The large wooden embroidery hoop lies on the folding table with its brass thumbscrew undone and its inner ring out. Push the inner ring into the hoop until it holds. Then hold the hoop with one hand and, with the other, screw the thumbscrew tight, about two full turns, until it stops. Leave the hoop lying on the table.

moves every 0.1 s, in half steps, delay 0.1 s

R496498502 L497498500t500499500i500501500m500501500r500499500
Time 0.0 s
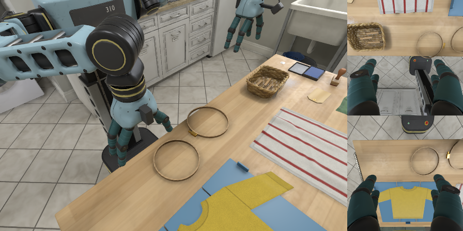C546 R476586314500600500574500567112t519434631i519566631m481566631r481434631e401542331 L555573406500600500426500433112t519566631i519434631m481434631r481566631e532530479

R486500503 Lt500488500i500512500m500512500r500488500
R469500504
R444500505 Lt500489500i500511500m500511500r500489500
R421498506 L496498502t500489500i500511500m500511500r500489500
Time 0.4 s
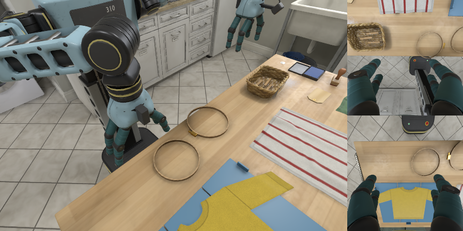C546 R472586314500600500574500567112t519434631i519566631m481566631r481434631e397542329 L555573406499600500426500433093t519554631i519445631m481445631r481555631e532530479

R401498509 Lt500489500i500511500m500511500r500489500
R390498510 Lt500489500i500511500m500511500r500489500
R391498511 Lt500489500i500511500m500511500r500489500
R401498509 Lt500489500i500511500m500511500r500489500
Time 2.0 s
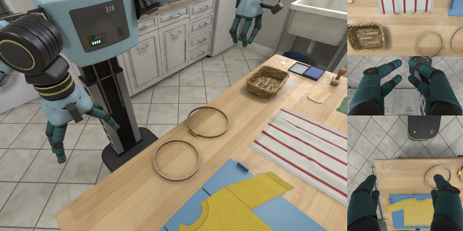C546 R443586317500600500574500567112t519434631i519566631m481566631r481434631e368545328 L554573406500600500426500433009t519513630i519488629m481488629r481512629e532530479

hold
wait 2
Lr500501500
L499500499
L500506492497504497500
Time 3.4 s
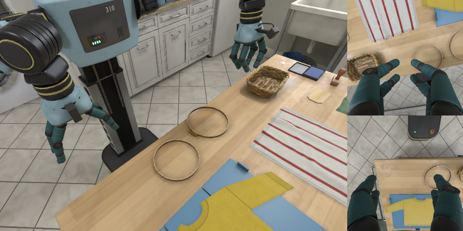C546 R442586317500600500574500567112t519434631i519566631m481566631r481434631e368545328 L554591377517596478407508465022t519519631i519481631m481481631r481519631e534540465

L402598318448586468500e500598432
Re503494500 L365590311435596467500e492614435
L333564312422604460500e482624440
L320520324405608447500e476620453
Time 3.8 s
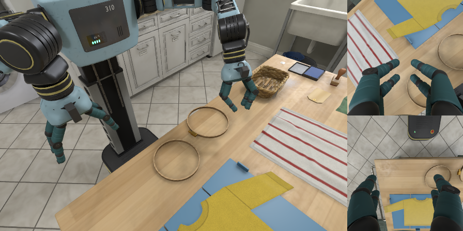C546 R442586316500600500574500567112t519434631i519566631m481566631r481434631e368544328 L538605347514583446402521507022t519519631i519481631m481481631r481519631e533557453

L322458351393608427500e472606463
L333404391386608408500
L336374438384606389500
L332376483387606378500
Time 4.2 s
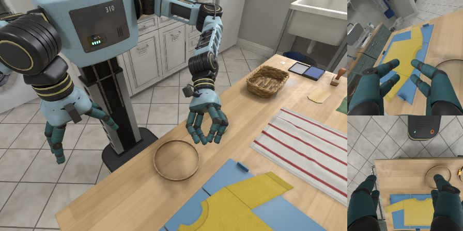C546 R442586316500600500574500567112t519434631i519566631m481566631r481434631e368545328 L509597321491535407439572533022t519519631i519481631m481481631r481519631e529570447

L324406527392606369500e488514483
L317452567400610366500e491504483
L324510601410614364500e491502483
L349566624423618365500e491498481
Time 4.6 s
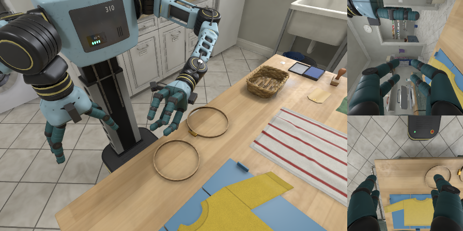C546 R442586316500600500574500567112t519434631i519566631m481566631r481434631e368545328 L478581325444502417521597489022t519519631i519481631m481481631r481519631e528571445

L389608634437620371500e488498475
L437634632452616376500e488492472
L484642619465608380500e486488468
L527630597476598385500e483486465
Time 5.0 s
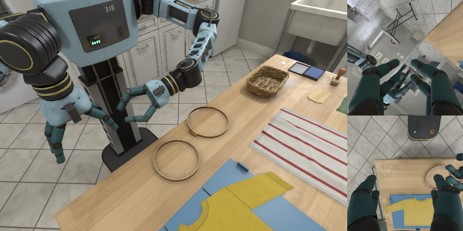C546 R442586316500600500574500567112t519434631i519566631m481566631r481434631e368545328 L458603351415543468550544425022t519519631i519481631m481481631r481519631e526571442

L559608569488582390500e479486458
L579578541495568397500e476482456
L588550517497552404500e474480454
L591522500497538412500e474482457
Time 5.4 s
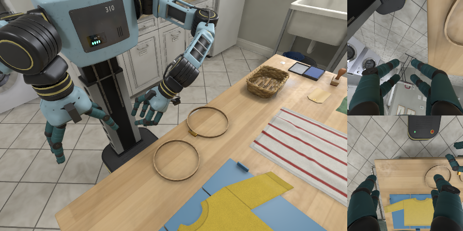C546 R442586317500600500574500567112t519434631i519566631m481566631r481434631e368545328 L468619360442581494532516406022t519519631i519481631m481481631r481519631e523569436

L584504489499526422500e475480460
L576490483498516432500e476484464
L563480482498510443500e478484468
L549478486497506456500e484490479
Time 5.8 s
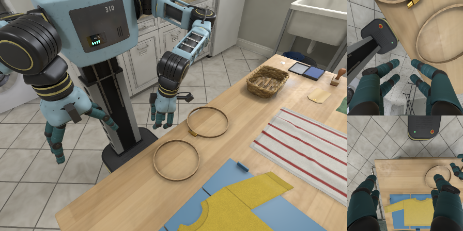C546 R442586316500600500574500567112t519434631i519566631m481566631r481434631e368545328 L483620358482598499521503402022t519519631i519481631m481481631r481519631e519566430

L535482489497504468500e485492481
L521488495498502479500
hold
L504496501
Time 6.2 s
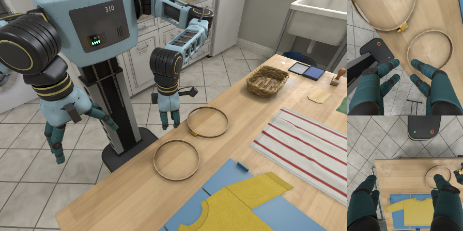C546 R442586316500600500574500567112t519434631i519566631m481566631r481434631e368545328 L489618356499600498519498402022t519519631i519481631m481481631r481519631e518565428

hold
L500498503
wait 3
L502498504
hold
L502500504
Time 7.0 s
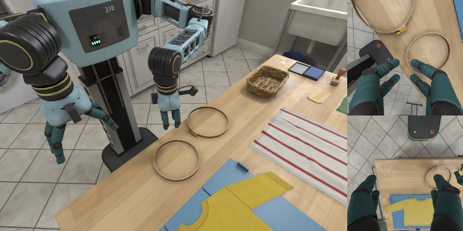C546 R442586316500600500574500567112t519434631i519566631m481566631r481434631e368545328 L490617356500600498519498402022t519519631i519481631m481481631r481519631e518564428

hold
hold
hold
L501516501
L501536499
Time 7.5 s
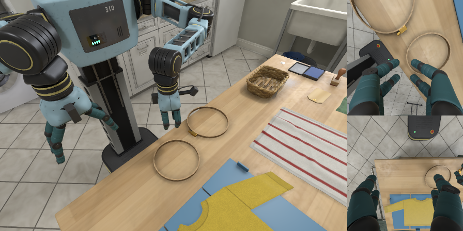C546 R442586316500600500574500567112t519434631i519566631m481566631r481434631e368545328 L490618356500600498519498402022t519519631i519481631m481481631r481519631e518565428

L503558494
L503568491
L501562493
L501548496
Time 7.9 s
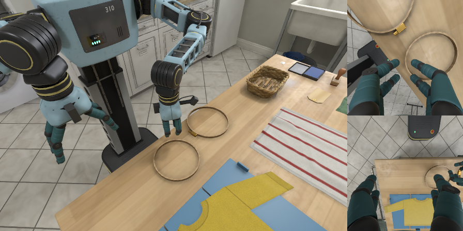C546 R442586316500600500574500567112t519434631i519566631m481566631r481434631e368545328 L490629354500600499518499402022t519519631i519481631m481481631r481519631e516569427

L501528499
hold
L500502503
hold
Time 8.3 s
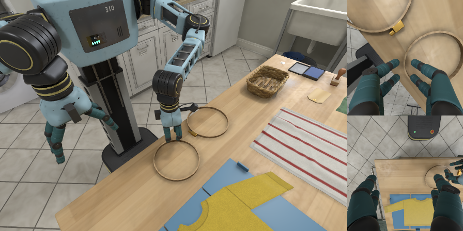C546 R442586316500600500574500567112t519434631i519566631m481566631r481434631e368545328 L491633353500600498519498402022t519519631i519481631m481481631r481519631e515571427

hold
L500504503
L500512503
L500522503
L500528503
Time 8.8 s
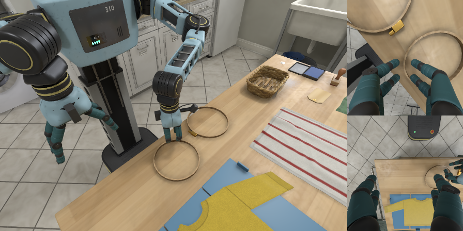C546 R442586316500600500574500567112t519434631i519566631m481566631r481434631e368545328 L491634353500600498519498402022t519519631i519481631m481481631r481519631e515572427

L500530503
L500526503
L500520503
L500516503
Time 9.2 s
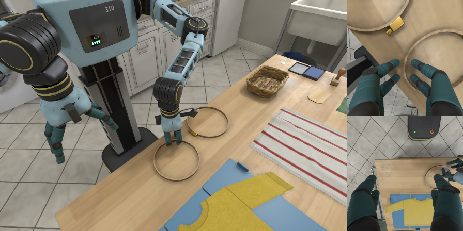C546 R442586316500600500574500567112t519434631i519566631m481566631r481434631e368545328 L491639353500600498519498402022t519519631i519481631m481481631r481519631e514574427

hold
hold
hold
hold
Lt500496500i500504500m500504500r500494500
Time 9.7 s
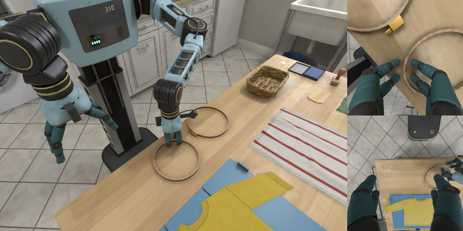C546 R442586317500600500574500567112t519434631i519566631m481566631r481434631e368545328 L491640353500600498519498402022t519519631i519481631m481481631r481519631e514574427

hold
Lt500496500i500505500m500505500
Lt500496500i500505500m500505500r500494500
Lt500496500i500505500r500494500
